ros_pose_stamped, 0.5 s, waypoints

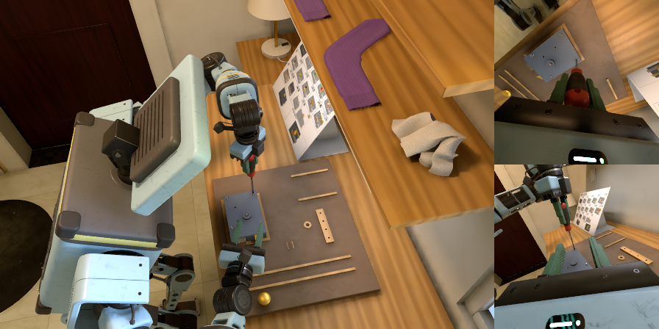R 387 -79 206, 33 94 -6, 94 -33 0, 46. L 418 127 213, 0 0 -100, 68 73 0, 33. Base. Camera 370 -632 1152, 3 63 -78, 99 -14 -7
right_pose: {position: {x: 0.3875, y: -0.0786, z: 0.2057}, orientation: {x: -0.594, y: -0.419, z: -0.561, w: 0.397}}
right_gripper: {position: 0.0463}
left_pose: {position: {x: 0.4179, y: 0.1265, z: 0.2125}, orientation: {x: -0.366, y: -0.931, z: -0.001, w: 0.000}}
left_gripper: {position: 0.0327}
base: {forward: 0.0000, left: 0.0000, turn_left: 0.000}

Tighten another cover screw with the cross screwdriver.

right_pose: {position: {x: 0.3880, y: -0.0786, z: 0.2052}, orientation: {x: -0.594, y: -0.419, z: -0.560, w: 0.397}}
left_pose: {position: {x: 0.4186, y: 0.1275, z: 0.2167}, orientation: {x: -0.212, y: -0.977, z: -0.002, w: -0.002}}
left_gripper: {position: 0.0201}
